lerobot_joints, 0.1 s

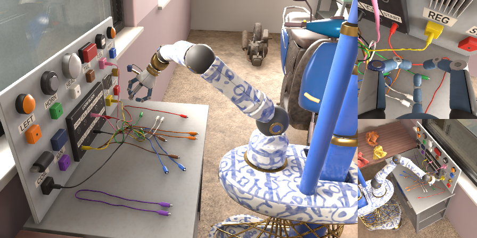R joints -8 48 -65 91 85 69 21, 629 -224 112, 58 17 -79, -7 -96 -26, 28, tips 0 -22 132, 19 11 133, -19 11 132. Torso joints 419. Base. Camera 265 972 742, 11 -85 -51, -99 -13 1
{"j1.pos": -8.4, "j2.pos": 47.9, "j3.pos": -64.5, "j4.pos": 90.6, "j5.pos": 85.1, "j6.pos": 69.3, "j7.pos": 20.6, "grip.pos": 19, "thumb_x.pos": 0.0, "thumb_y.pos": -21.9, "thumb_z.pos": 132.5, "index_x.pos": 18.8, "index_y.pos": 10.7, "index_z.pos": 132.5, "middle_x.pos": -18.9, "middle_y.pos": 11.0, "middle_z.pos": 132.5, "t1.pos": 419.0, "forward.pos": 0.0, "left.pos": 0.0, "turn_left.pos": 0.0}

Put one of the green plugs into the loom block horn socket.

{"j1.pos": -29.8, "j2.pos": 49.1, "j3.pos": -77.9, "j4.pos": 99.3, "j5.pos": 73.7, "j6.pos": 56.7, "j7.pos": 37.8, "grip.pos": 19, "thumb_x.pos": 0.0, "thumb_y.pos": -21.9, "thumb_z.pos": 132.5, "index_x.pos": 18.9, "index_y.pos": 10.7, "index_z.pos": 132.5, "middle_x.pos": -18.9, "middle_y.pos": 11.1, "middle_z.pos": 132.4, "t1.pos": 419.0, "forward.pos": -0.1, "left.pos": 0.0, "turn_left.pos": 0.0}
